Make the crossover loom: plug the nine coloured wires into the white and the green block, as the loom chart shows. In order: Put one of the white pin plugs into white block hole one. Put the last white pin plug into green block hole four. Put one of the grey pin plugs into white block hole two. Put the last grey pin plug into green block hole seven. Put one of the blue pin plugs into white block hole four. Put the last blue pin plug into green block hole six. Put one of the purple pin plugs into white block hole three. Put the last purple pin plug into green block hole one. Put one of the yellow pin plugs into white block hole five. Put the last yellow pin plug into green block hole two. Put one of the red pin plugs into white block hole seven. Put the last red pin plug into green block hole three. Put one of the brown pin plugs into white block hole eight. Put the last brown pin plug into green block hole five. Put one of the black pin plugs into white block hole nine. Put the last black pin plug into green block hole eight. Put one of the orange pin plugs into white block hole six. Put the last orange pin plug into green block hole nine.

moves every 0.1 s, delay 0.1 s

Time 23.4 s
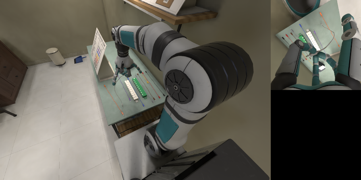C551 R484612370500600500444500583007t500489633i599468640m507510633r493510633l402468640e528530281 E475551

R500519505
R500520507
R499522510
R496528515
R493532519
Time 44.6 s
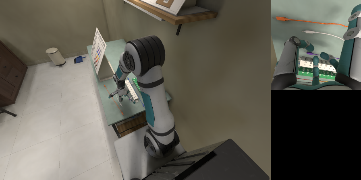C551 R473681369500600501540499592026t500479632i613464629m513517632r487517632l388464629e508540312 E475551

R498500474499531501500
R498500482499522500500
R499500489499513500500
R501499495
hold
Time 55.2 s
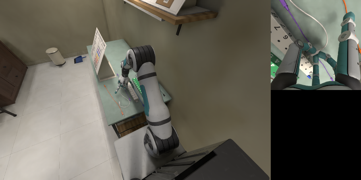C551 R471687407484598489444500583008t500488633i602467639m507510633r493509633l406470643e508560340 E475551

hold
hold
hold
R503504501
R505508503l499500500
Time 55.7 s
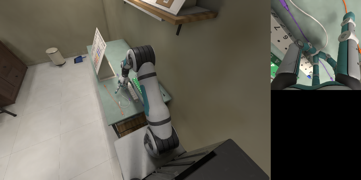C551 R471687407484598489444500583008t500488633i602467639m507510633r493509633l406470643e508561341 E475551

R506506504i501499499r501498498l498499498
R506504503501500500500i502499498m498498498l494500497
R506501502503500497500t500502499i503499497l491499495
R505497502505500494500i505499496r501498499l490499495
R505494502506500491500l493499496
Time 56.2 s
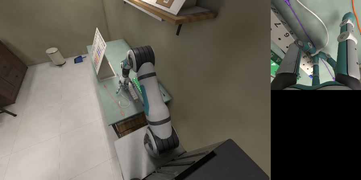C551 R473688409489599493444500583008t500488633i601467639m507510633r493510633l403468641e507560340 E475551

R506492501507500490500i506498495m499498499l496499497
R506493502508499489500l497499498
R507494503508499489500i505498496l494498496
R507496503508500489500
R506497504508500489500t500501499m498499499r501499499
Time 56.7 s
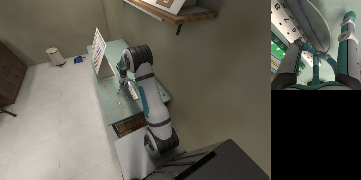C551 R477685411509599507444500583007t500488633i605466637m508509633r493509633l397466637e503558336 E475551

R506497504507500489500
R506498503506500491500
R504499501504500495500
Ri501500499l499500499
hold
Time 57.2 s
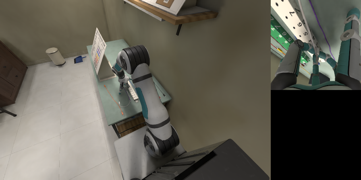C551 R480685413524596517444500583007t500488632i608465634m507510633r493508632l396466637e500558334 E475551

hold
hold
hold
hold
hold
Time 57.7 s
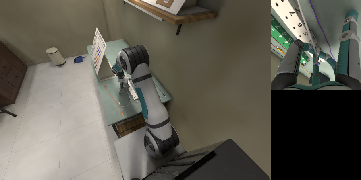C551 R480685413524596517444500583007t500488632i606466636m507510633r493508632l395466636e500558334 E475551

R498494498m498498498r501499499l499500499
R496487497t500504497i502499498m496495496r503497497l501500501
R498475500499494501500t500507495i500500499m494493494r505495495l504501503
R501465505497487502500t500508494i498501502m494492492r505494494l506502504
R503459510496480504500t500508494i497501502m494491492l506502504
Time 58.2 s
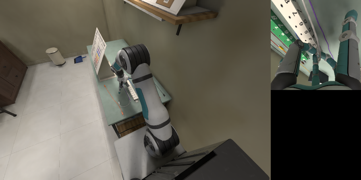C551 R478677413522596517438500579004t500489632i603466637m507510633r495505630l397467637e503553330 E475551

R503457515495473505500l506502504
R503456517493469505500i498500501r504497497l507502504
R503455517493469505500i496501503l507502504
R503456517493469504500i495502503l506502503
R503456517492468502500
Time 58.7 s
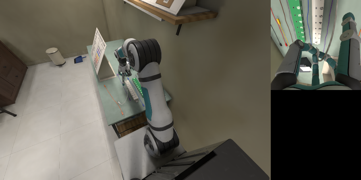C551 R479653422505599513407500536003t500489632i600468640m507510633r495505630l407470643e511548328 E475551

R502459518491467501500i499500500l503501501
R502468516492467500500i497501501l502501501
R502502509494473499500
R503537502496480499500t500508495i495502502
R503555497498485499500i495502502m494490491
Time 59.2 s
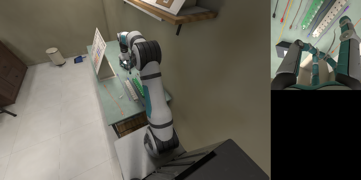C551 R479643429501600500402501480003t500489632i593470643m507510633r495504630l411471645e510555336 E475551

R502558495499488499500
R502554495500490499500
R502548496500492499500
R502535497500495499500
R501522498500497500500
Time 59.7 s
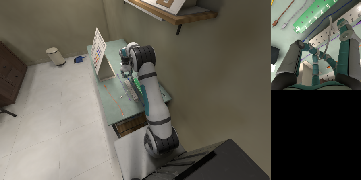C551 R480672427503600498408502460003t500490633i589471645m507510633r495505630l411471645e508564343 E475551

R501510498t500506495m495490491r504499497
Rt500505497m495491493r503500499
hold
hold
Rt500505496m495491492
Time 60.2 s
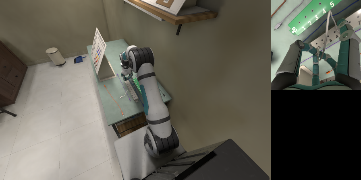C551 R480677427503600498409502459003t500490633i589471645m507510633r496505630l411471645e507564344 E475551

hold
hold
hold
R503506500501500499500
R505512500
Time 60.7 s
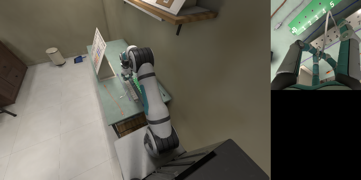C551 R480677427503600498409502459003t500490633i589471645m508510633r496505630l411471645e507565344 E475551

R503511500
R500506500
R498504500
R498503500
R499503499
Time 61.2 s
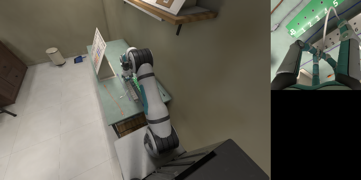C551 R481682427504600499409503459003t500490633i589471645m508510633r496505630l411471645e507567345 E475551

R500504499
R501505499
R501505500
Rm494491492
Rt500506495m493491491r502499498
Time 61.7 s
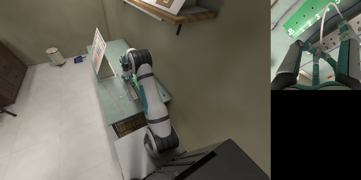C551 R480684427504600499409503459003t500489633i589471645m508509633r497505630l411471645e506568346 E475551

Rt500507494m492490490r502498497
Rr503498497
hold
hold
R502503499
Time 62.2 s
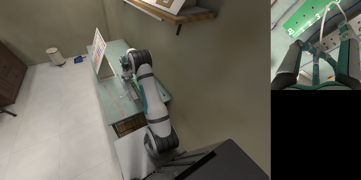C551 R480684427504600499409503459003t500489633i589471645m508509632r497505630l411471645e506568346 E475551

R502504499
hold
hold
R501502499
hold
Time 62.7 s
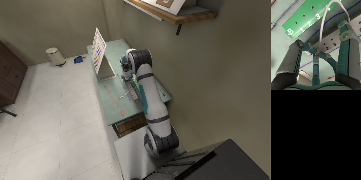C551 R480685427504600499409503459003t500489632i589471645m508509632r497505629l411471645e506568346 E475551

hold
hold
hold
Rt501508495r502498498
R502502499
